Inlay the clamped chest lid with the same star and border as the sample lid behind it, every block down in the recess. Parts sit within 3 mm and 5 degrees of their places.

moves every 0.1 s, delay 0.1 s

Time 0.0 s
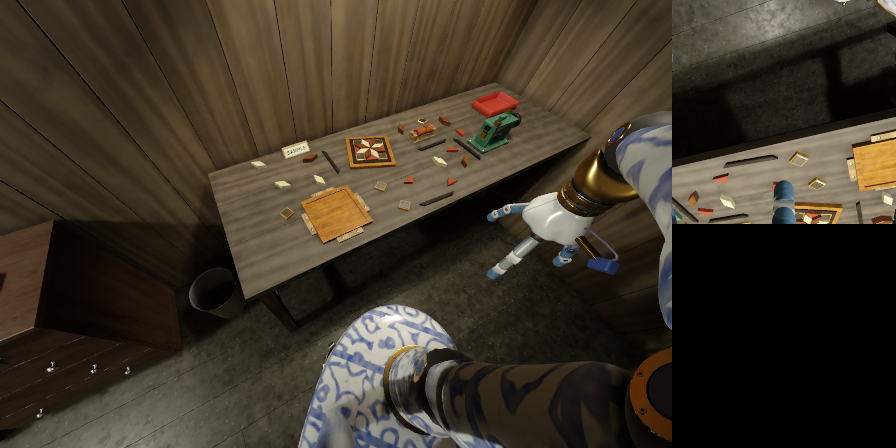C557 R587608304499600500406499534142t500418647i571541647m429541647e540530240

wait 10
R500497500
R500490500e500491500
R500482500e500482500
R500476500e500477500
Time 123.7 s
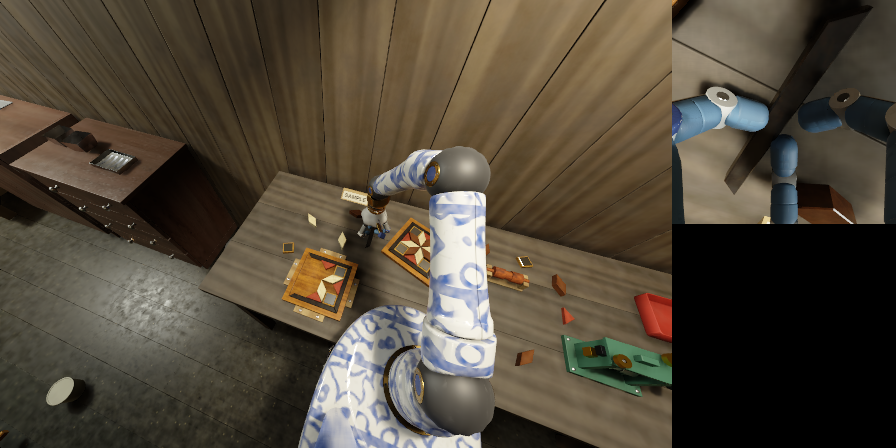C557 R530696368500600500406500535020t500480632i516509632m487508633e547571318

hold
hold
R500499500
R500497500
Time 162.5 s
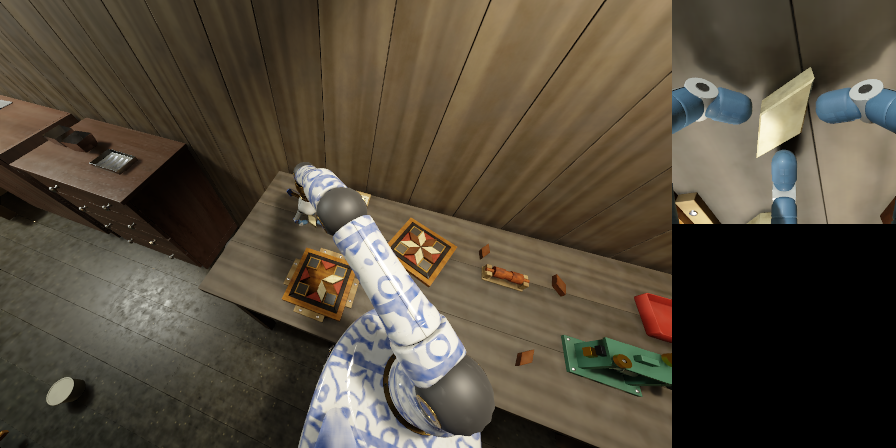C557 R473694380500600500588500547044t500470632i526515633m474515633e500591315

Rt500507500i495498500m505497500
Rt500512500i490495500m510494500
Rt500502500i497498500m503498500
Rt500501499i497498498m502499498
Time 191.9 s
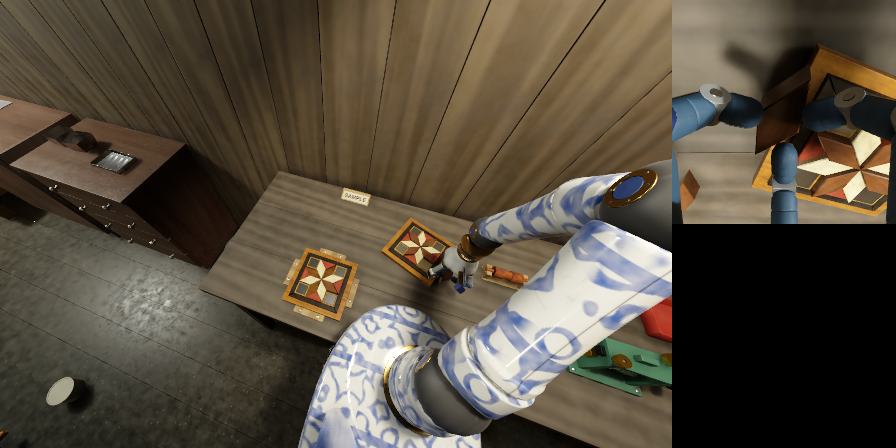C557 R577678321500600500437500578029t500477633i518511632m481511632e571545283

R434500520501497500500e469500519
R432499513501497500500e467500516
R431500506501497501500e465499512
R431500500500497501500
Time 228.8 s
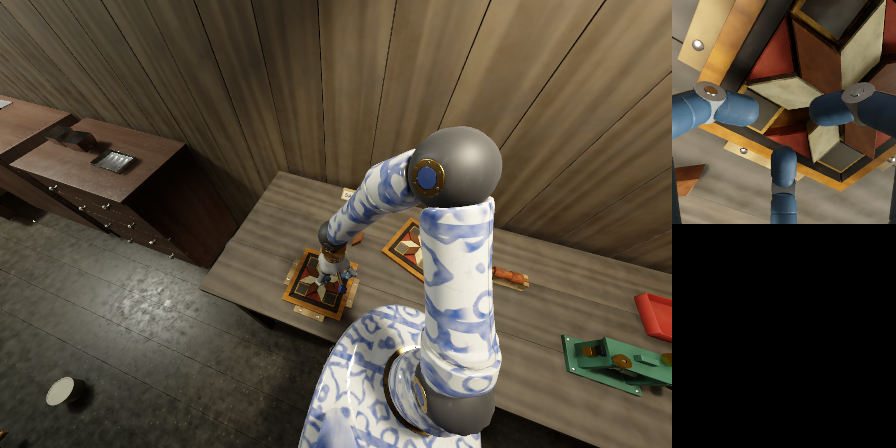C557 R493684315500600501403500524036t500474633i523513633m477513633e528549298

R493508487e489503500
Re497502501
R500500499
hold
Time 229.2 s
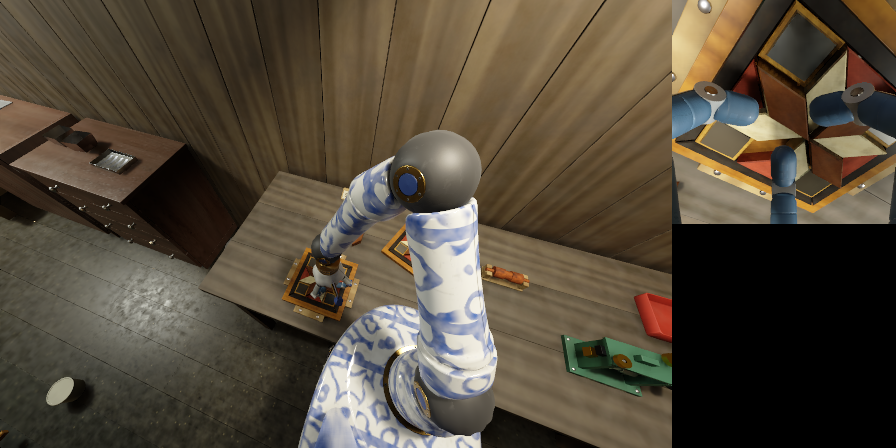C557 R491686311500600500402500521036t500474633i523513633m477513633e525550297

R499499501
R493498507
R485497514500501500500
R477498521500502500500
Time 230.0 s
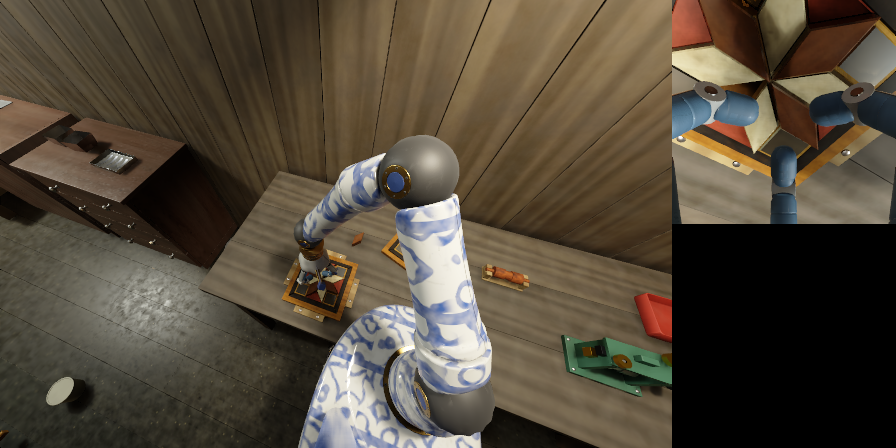C557 R479685322500600499403501524036t500474633i523513633m477513633e522556303

hold
hold
R500500500
hold
R500504500
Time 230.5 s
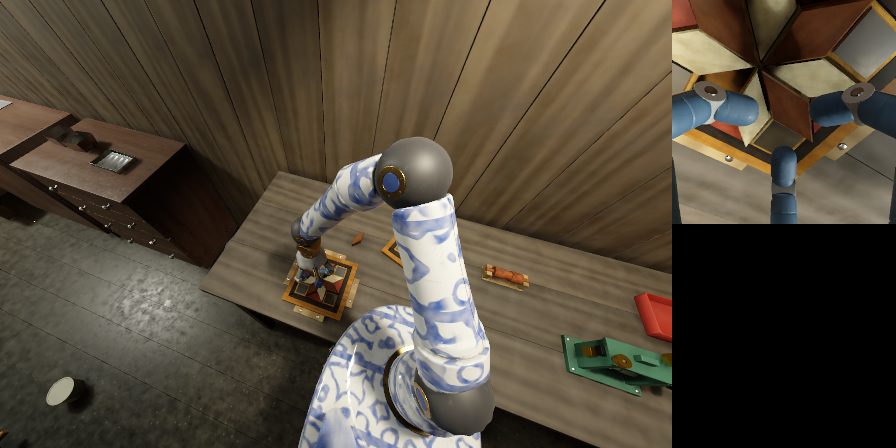C557 R478686323500600500403500524036t500474633i523513633m477513633e522557304

R500508500501499500500
R499509499
R499508499
R500506500
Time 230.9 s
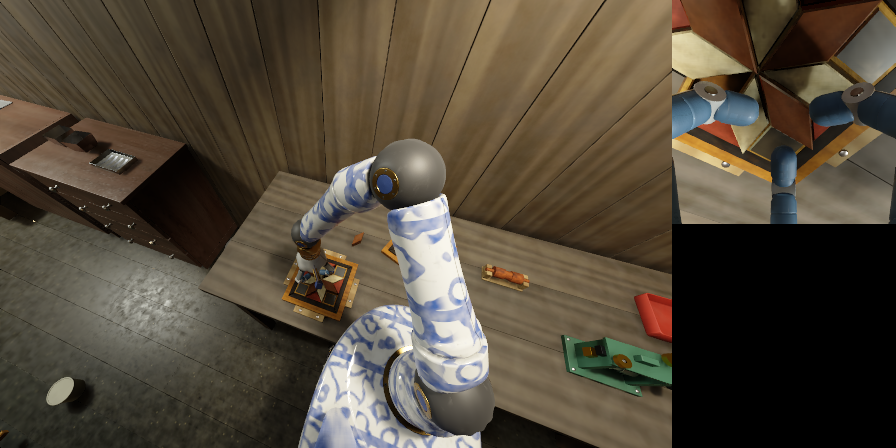C557 R478689323500600500403500523036t500474633i523513633m477513633e520559305

hold
R500501500
Rt500504500i497498500m503499500
Rt500506500i495497500m505498500
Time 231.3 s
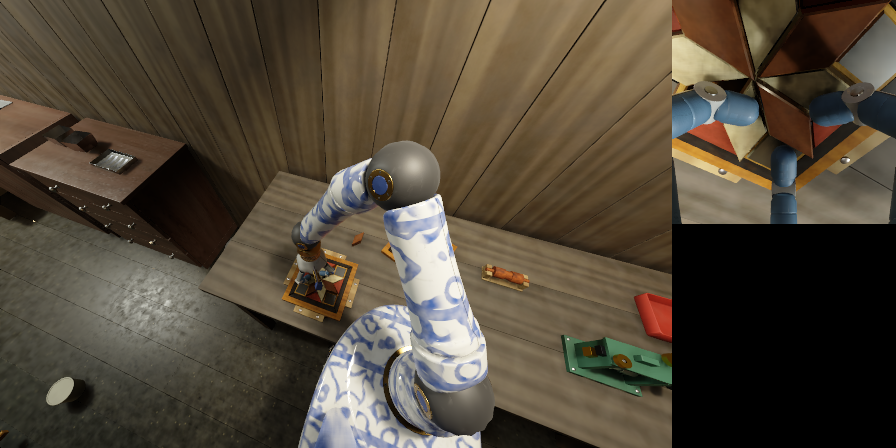C557 R478690323500600500403500523036t500474633i523513633m477513633e519559305

Rm505497500
Rt500501499i498499499m502499499
Rt500501498i497499498m503499498
R500500500500499500500
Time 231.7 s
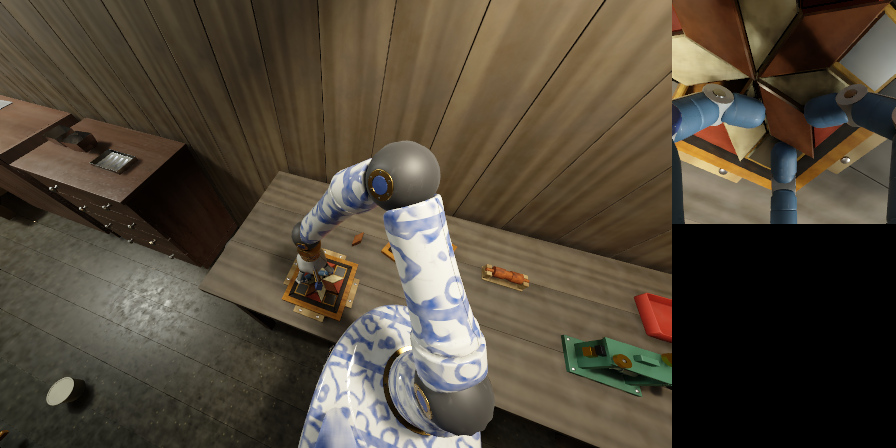C557 R478690323500600500403500523029t500478633i520511633m480511633e519559305

R500499501
R500499502500498500500
R500500502
hold
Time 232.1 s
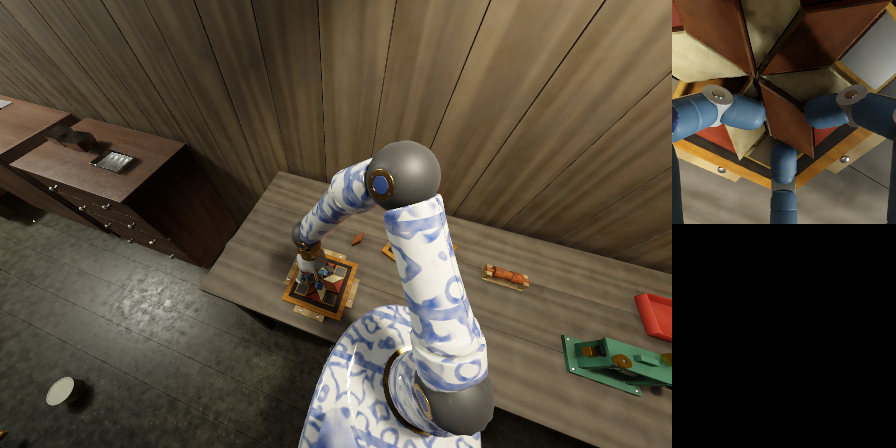C557 R478690324500600500402500521029t500478632i520511633m480511633e520559305

hold
Ri498499499m502500499
Ri499500500m501500500
Rt500499500i501500500m499500500
Rt500498500i501501500m499501500
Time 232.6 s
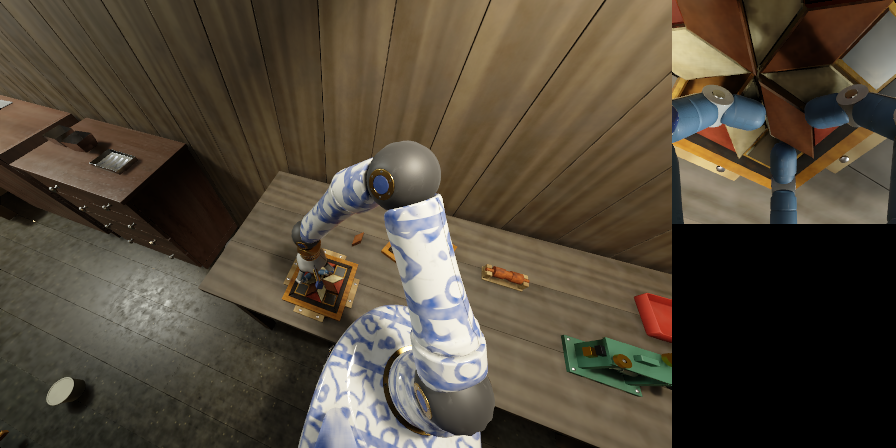C557 R478690324500600500402500521029t500478632i520511633m480511633e520559305

Rt500497500i502501500m498501500
Rm498501500
Rm498501500
hold
R501499500t500499501
R501495500
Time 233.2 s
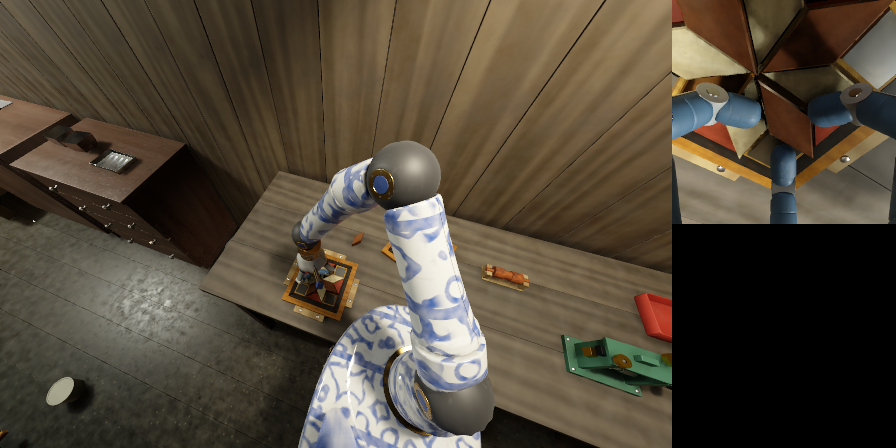C557 R478690324500600500402500521034t500475632i522512633m477512633e520559305

R501490501t500497501i502501500m499501500
R507485507500502500500t500495500i504503500m496503500
R517482515500505500500
R532487528499511500500
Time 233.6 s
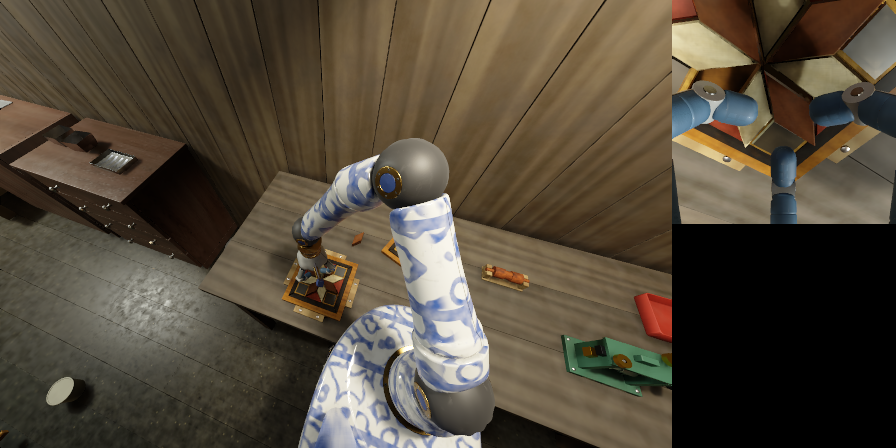C557 R480685326500600501403500523041t500471633i524514633m475514633e525556304

R544494540500518500500
R550499545500523500500
R551500546500525500500
R548500543500523500500
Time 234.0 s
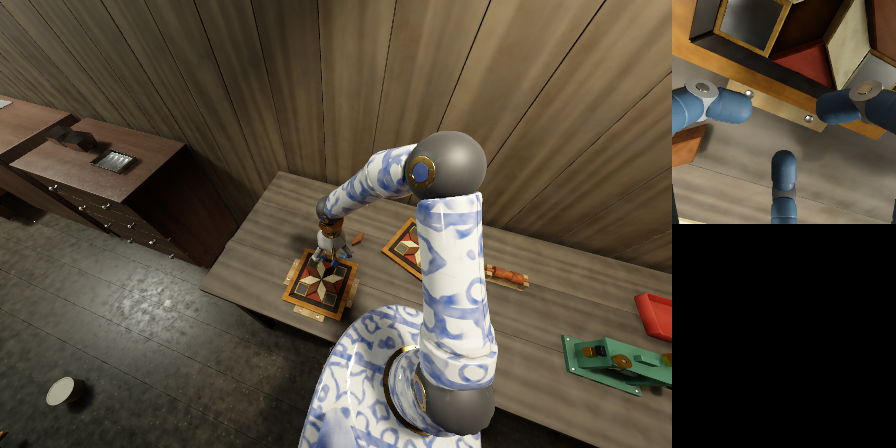C557 R498683342500600500413500549045t500470633i526515633m473515633e537557307

R544501539500519500500
R533505530501512500500
R522509519501507499500
R510507509
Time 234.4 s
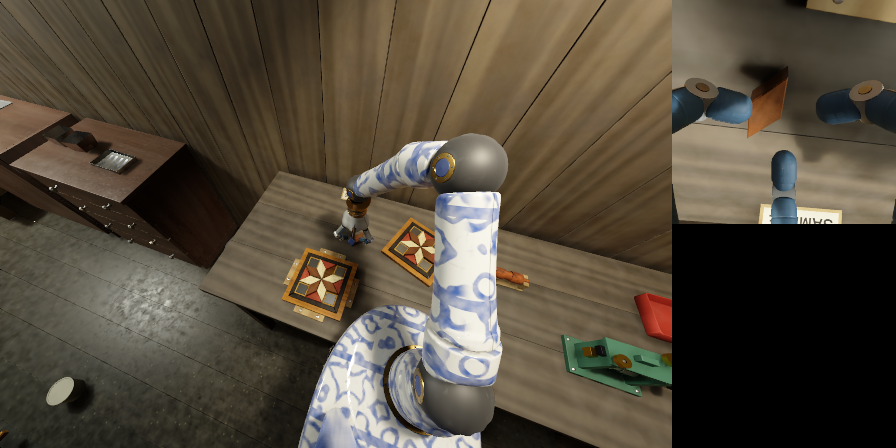C557 R515685357500600500427500568045t500470633i526515633m473515633e544562311

R503503503
hold
hold
R500505499
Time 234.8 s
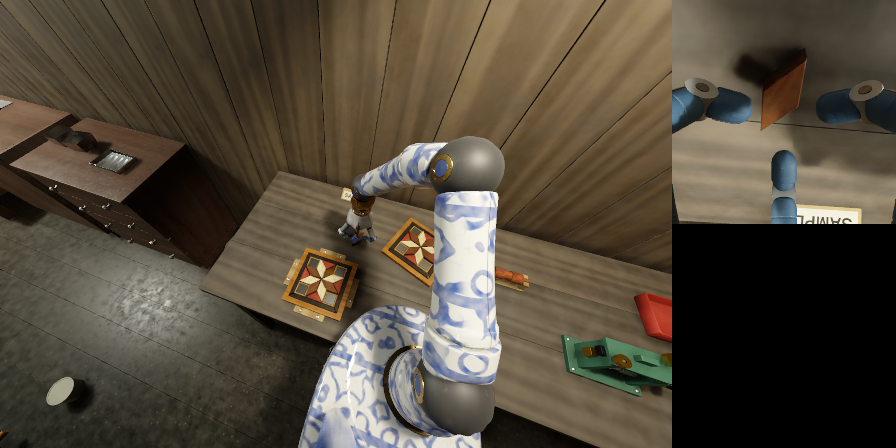C557 R516686359500600500428500569045t500470633i526515633m473515633e544562312

R500510499
R500514499500499500500
R500514499
R499511500
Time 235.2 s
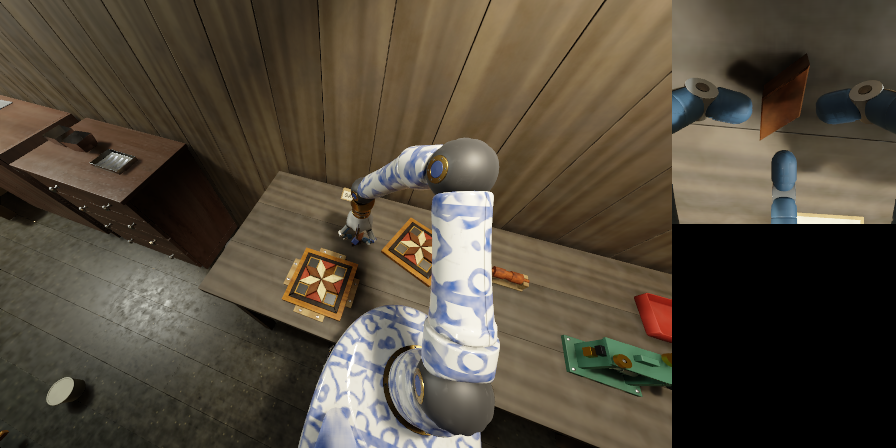C557 R516690358500600500427500569045t500470633i526515633m473515633e544565314

R500506500
hold
hold
R500500500i498498500m503498500
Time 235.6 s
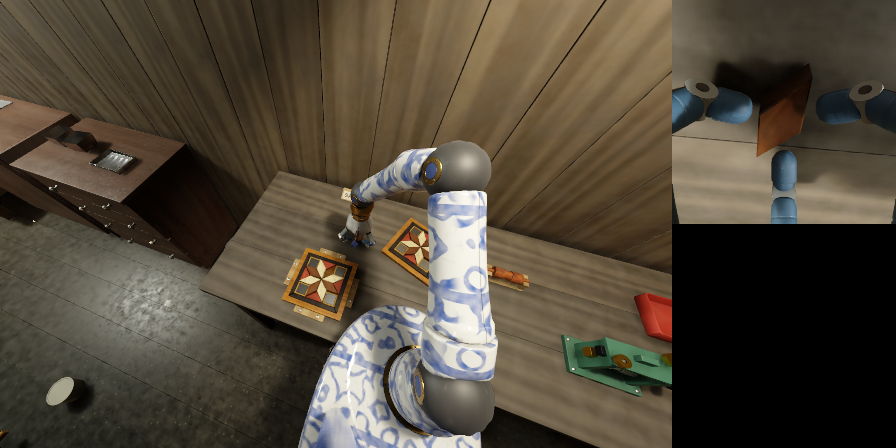C557 R516693358500600500427500569045t500470633i526515633m473515633e543566315

Rt500506500i493495500m508495500
Rt500510500i490494500m511494500
Rt500511500i495498500m505497500
Rt500503500i495498500m505497499
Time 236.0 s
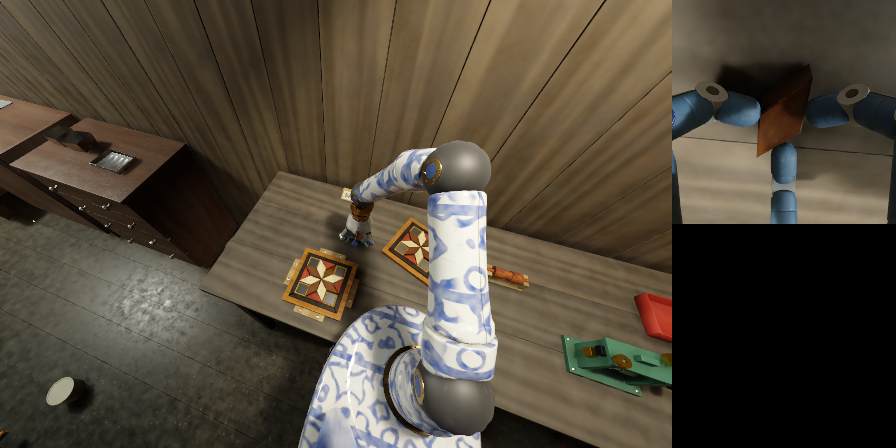C557 R516693358500600500427500569029t500477633i519512634m481512634e543566315

Rt500499499i497498498m503497498
R500500500t500499498i497496497m504497497
R500497500
R500494500i499498499m502498498
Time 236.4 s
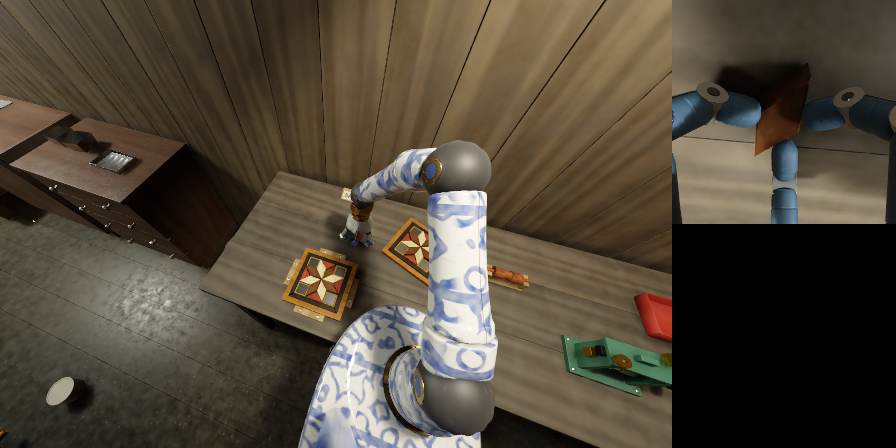C557 R516692358500600500427500569028t500475632i518510632m483511632e543566315

R500489500m501498499e506495496
R500486499
R500490499
R500496500
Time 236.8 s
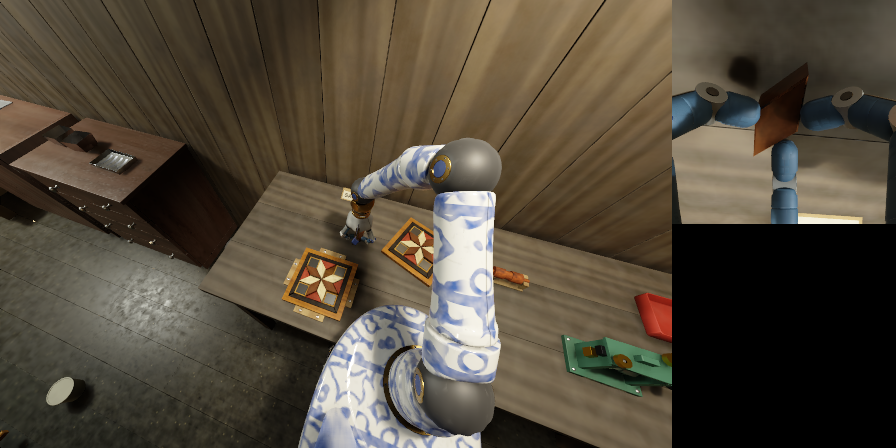C557 R516688358500600500427500569028t500475632i518510632m483510632e545564313

hold
hold
R494491492i500499500m500498500
R487482483
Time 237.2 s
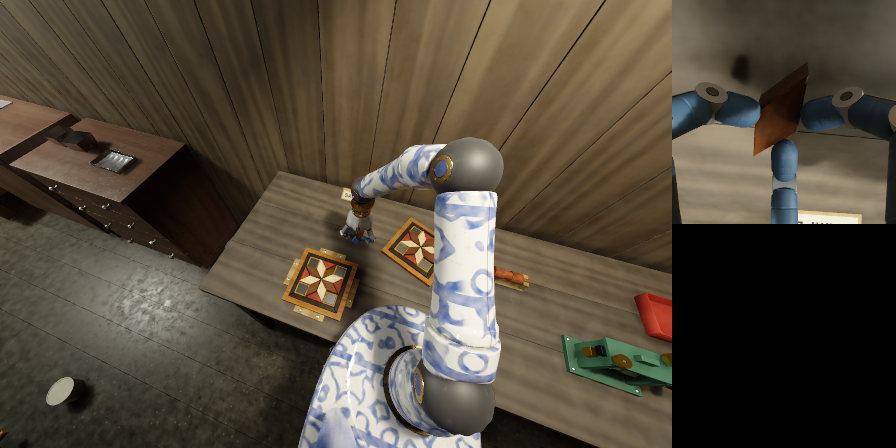C557 R515687357500600500427500569028t500475632i518510632m483510632e545562312

R478477472
R470479462
R465487455
R462496452
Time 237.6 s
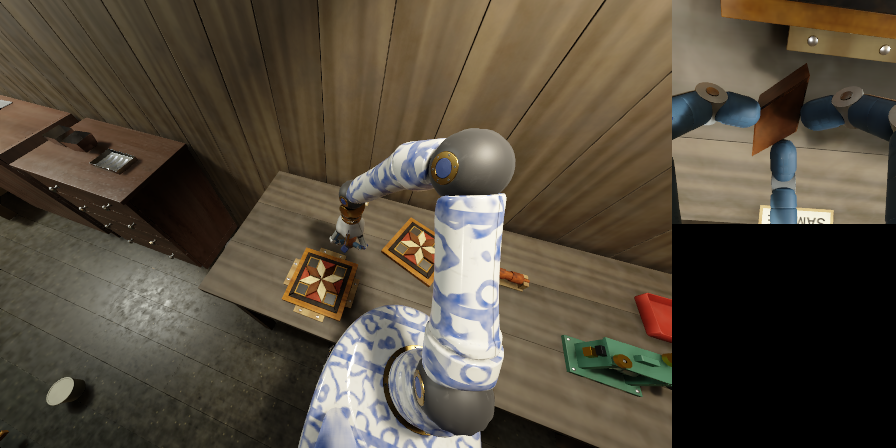C557 R504679342500600501427500569028t500475632i518510632m482510633e538553303

R464502455499499501500
R469505461
R479509472
R487513484
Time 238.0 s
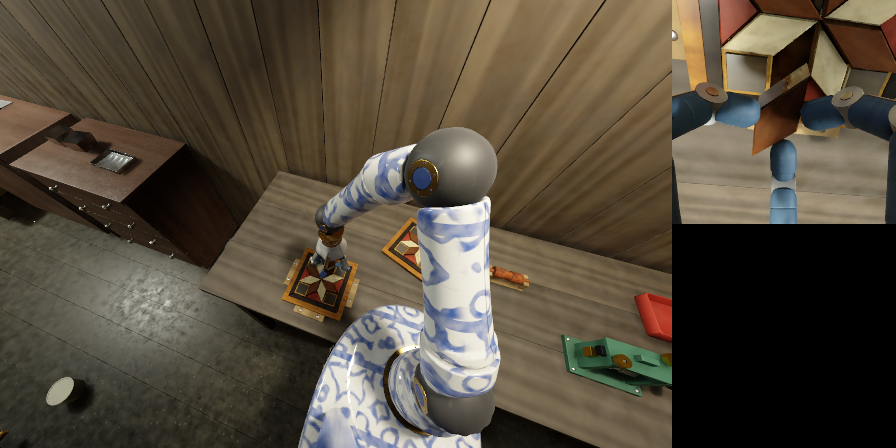C557 R491681326500600501427500568028t500475632i518510632m482510633e528550298

R494510493
hold
hold
hold
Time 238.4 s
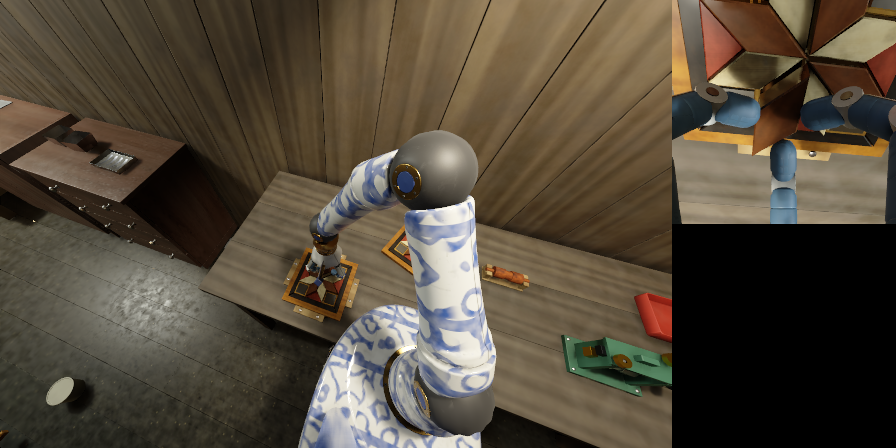C557 R490683324500600500427500568028t500475632i518510632m482510633e525551299

R501499501500499500500
R501498502500497500500
R501500502
R500502501
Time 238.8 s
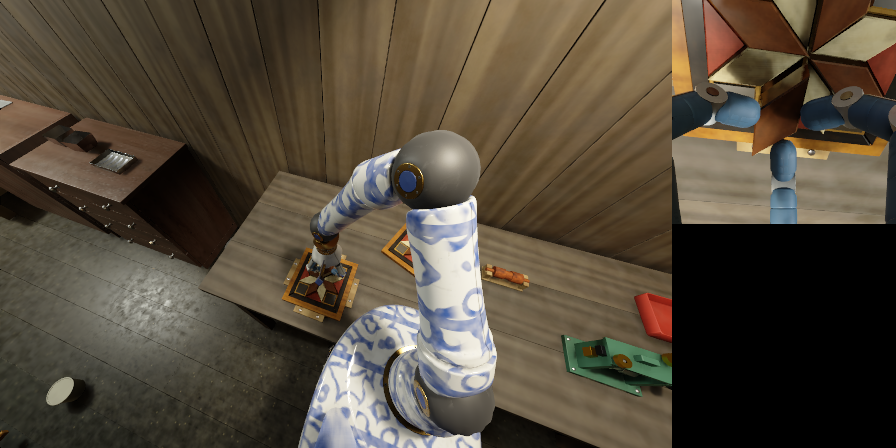C557 R490683325500600500425500566028t500475632i518510632m482510633e526551299

R500503499
R499504499
R500505499
R500507500
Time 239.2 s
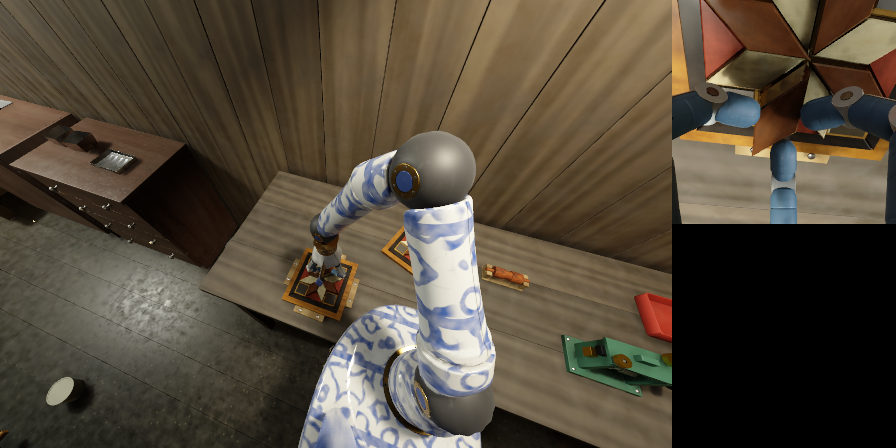C557 R490685325500600500425500566028t500475632i518510632m482510633e525552300

R500510500
R499512500
R500509500t500504498i499497499m502498499
R500504500
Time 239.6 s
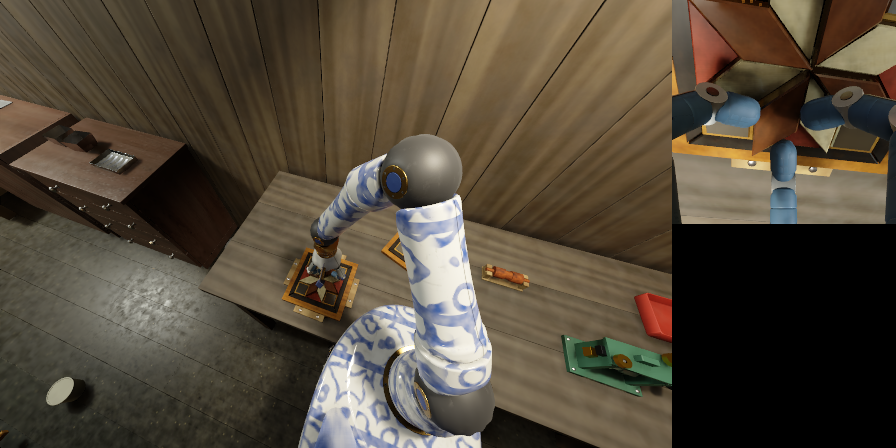C557 R490689324500600500425500566028t500475632i518510632m482510633e523555302

hold
hold
Rt500502499i499498499m501498499
Rt500501500i499499500m500499500
Rt500499500i501500500m499500500
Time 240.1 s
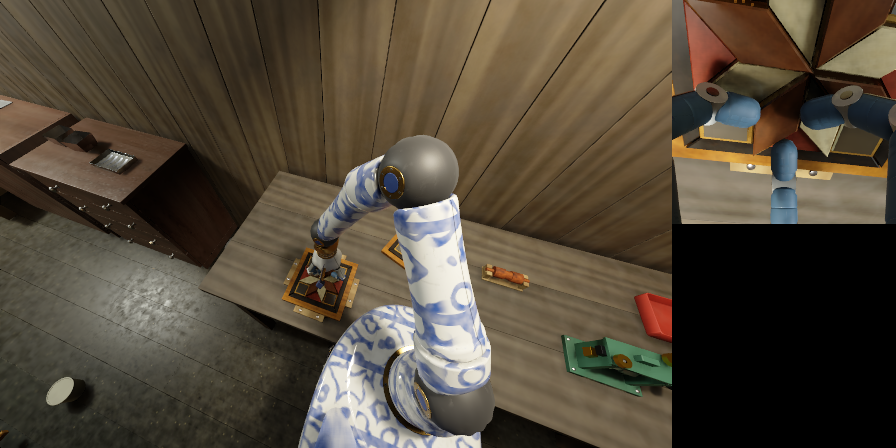C557 R490689325500600500425500566028t500475632i518510633m483510633e523555302

Rt500498500i501501500m499501500
Rt500498500i502501500m498502500
Rt500499500i503502500m496503500
Rt500501500i503502500
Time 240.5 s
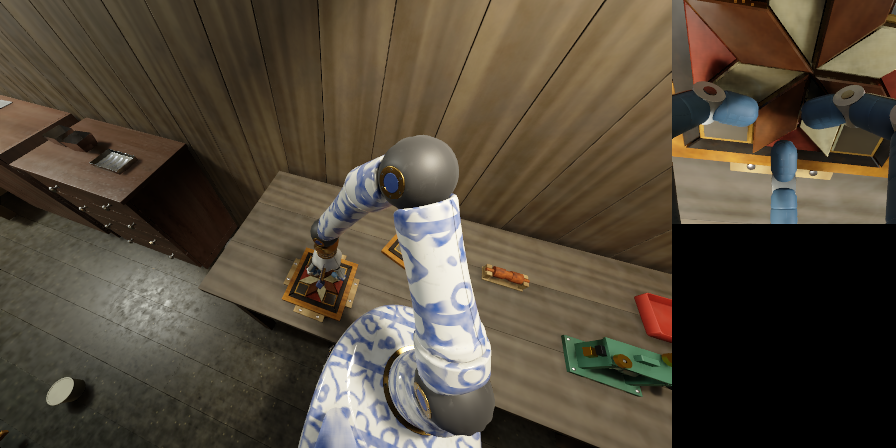C557 R490689325500600500425500566031t500473633i519511633m481511633e523555302

Rt500502500m498501500
R500499500
R500495500
R500489500
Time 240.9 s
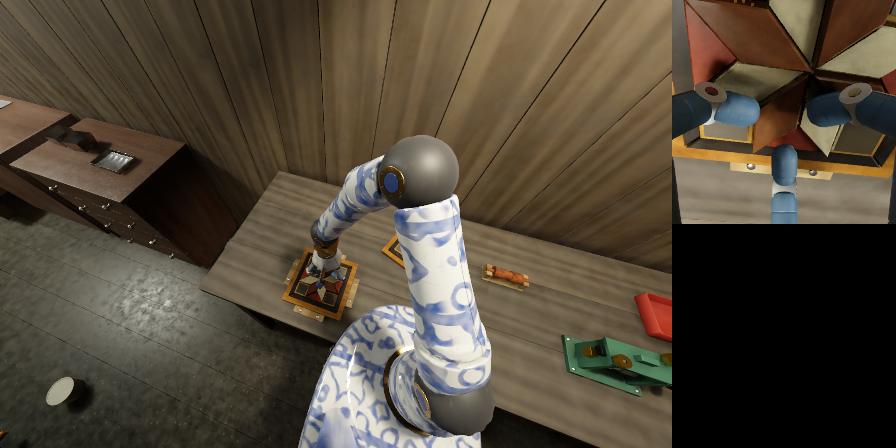C557 R490689325500600500425500566034t500475633i522512633m479513633e523555302

R500480499
R499473497t500498500i502501500m498501500
R493467484500502500500t500492501i507504501m493504501
R486464469500505500500t500489505i511507507m488507507
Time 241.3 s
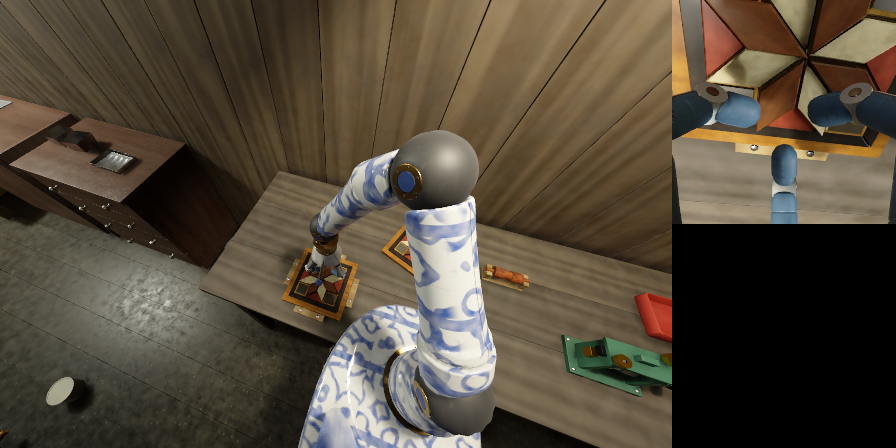C557 R489680323500600500425500566036t500474633i523513633m478513633e527548295

R480464458500507500500t500484514i514509514m485508514
R478468454499509500500t500483512i515509511m485509511
R479472456499508500500t500482507i515509506m485509506
R481476460499507500500t500487502i511506502m489506502
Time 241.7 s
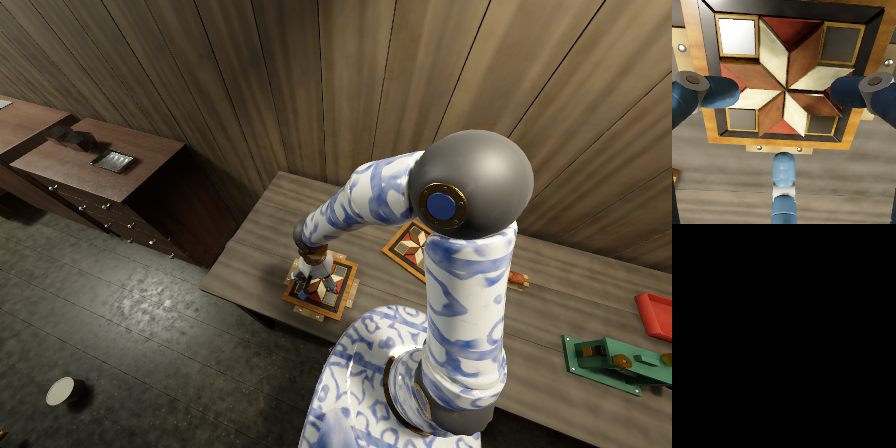C557 R481665306500600501433499574076t500454646i540523646m460523646e526538279

R485484468499505500500
R489493477499503500500
R494498489
hold
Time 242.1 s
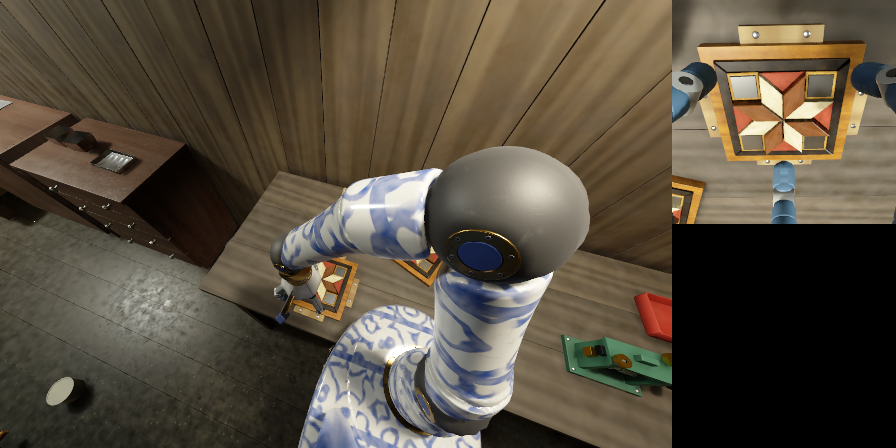C557 R476660294500600501437500578096t500444647i548528647m452528647e525536272

hold
R500500500
hold
hold
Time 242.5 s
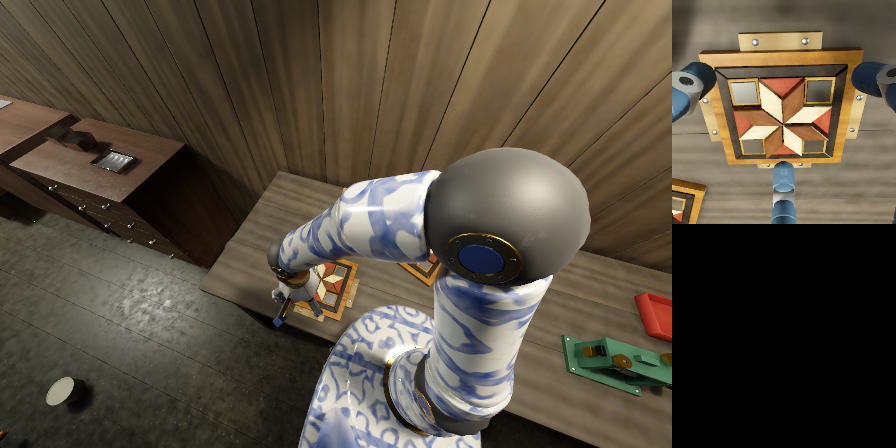C557 R476660294500600500438500578096t500444647i548528647m451528647e525536272

hold
hold
hold
hold
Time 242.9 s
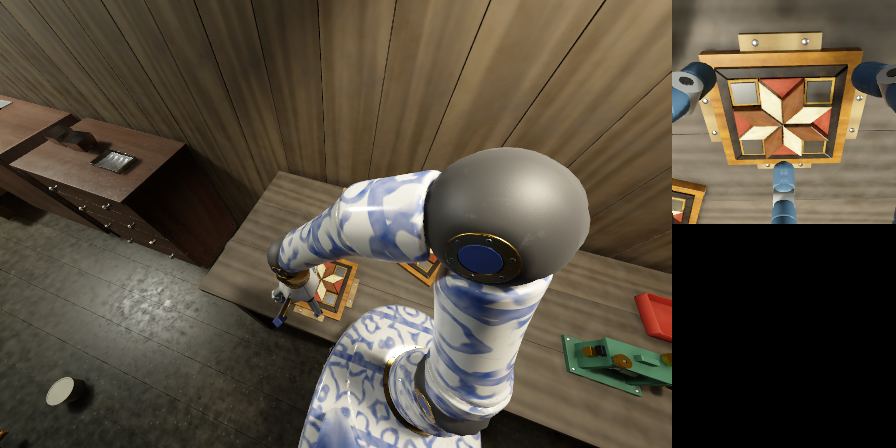C557 R476660294500600500437500578096t500444647i548528647m451528647e525536272

hold
hold
hold
hold
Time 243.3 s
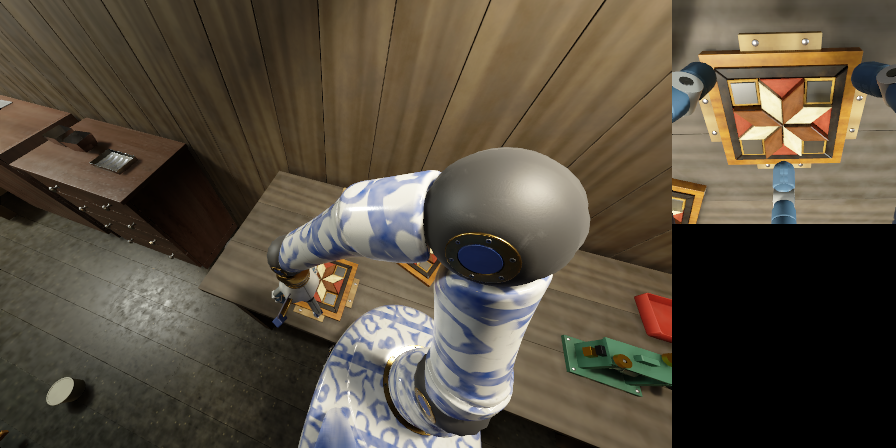C557 R476660294500600500437500578096t500444647i548528647m451528647e525536272

done
